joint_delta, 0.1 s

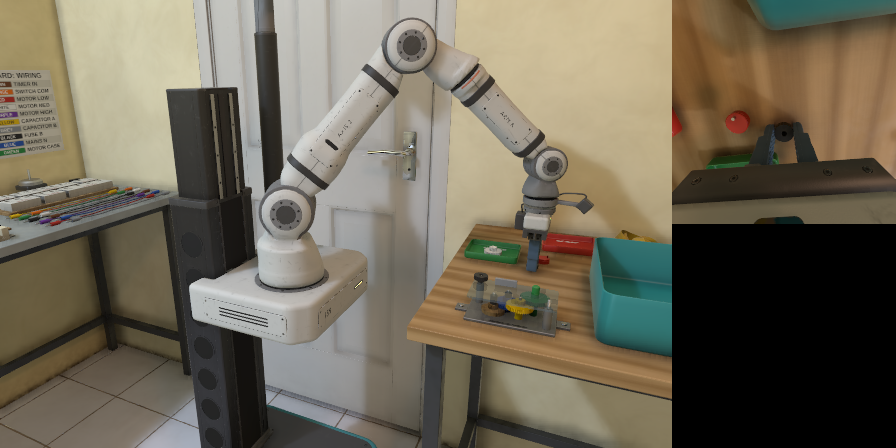R joints -27 33 102 0 46 28, 537 243 836, -1 0 -100, -1 -100 0, 24. Torso joints 405. Base. Camera 594 -821 1236, -44 85 -29, 89 45 -2

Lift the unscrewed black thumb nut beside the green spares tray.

R500501500500499499515 B500500500
